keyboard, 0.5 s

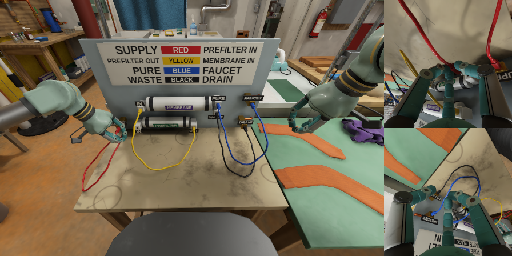R 316 287 335, -14 95 26, -97 -9 -22, 19, tips 0 -35 147, 7 4 147, -7 4 147. L -279 416 411, 38 91 19, -90 31 30, 5, tips 0 22 145, 3 -1 146, -7 0 147. Base. Head 0 41. Camera 527, 0 66 75, 100 0 0

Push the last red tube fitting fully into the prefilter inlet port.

R> x1 L> d18 f27 w34 k1 q4 z35
